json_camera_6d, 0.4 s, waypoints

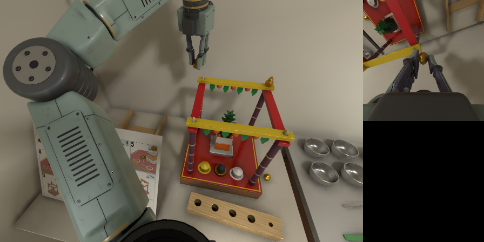R 49 -198 514, 9 59 80, -85 -37 37, 22. Base. Head -14 44. Camera 1346, 0 -72 -70
{"arm": {"position": [0.049, -0.198, 0.514], "rotation": [-0.519, 0.716, -0.467, -0.850, -0.373, 0.373], "gripper": 0.022}, "base": [0.000, 0.000, 0.000], "head": [-0.249, 0.772]}

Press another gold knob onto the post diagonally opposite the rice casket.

{"arm": {"position": [0.075, -0.182, 0.517], "rotation": [-0.519, 0.717, -0.465, -0.849, -0.372, 0.375], "gripper": 0.000}, "base": [0.000, 0.000, 0.000], "head": [-0.249, 0.772]}
